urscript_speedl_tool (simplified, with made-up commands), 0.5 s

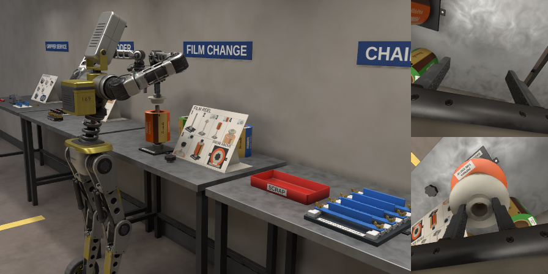R -264 269 2307, 0 100 0, -28 0 96, 43. L -396 272 2544, 0 100 -1, -69 0 72, 97. Base. Camera 588, 0 21 98, 100 -1 0

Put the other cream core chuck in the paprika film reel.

right: speedl(in_tool([0.003, -0.001, 0.036, 0.00, 0.00, 0.00]), a=5)
right: rq_move(178)
left: speedl(in_tool([0.000, 0.000, 0.000, 0.00, 0.00, 0.00]), a=5)
left: rq_move(29)
set_base([0.000, 0.000, 0.000])
